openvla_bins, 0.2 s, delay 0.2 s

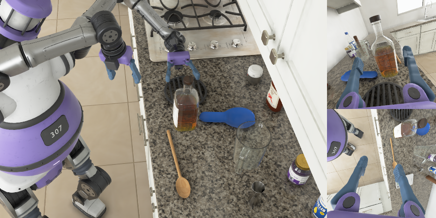R -119 -101 1251, 15 53 83, 95 15 -27, 68. L 74 -123 1573, 13 75 -65, -99 8 -10, 100. Camera 2171, 2 -66 -75

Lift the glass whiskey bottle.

128 128 128 128 128 128 173 130 149 126 128 128 128 255
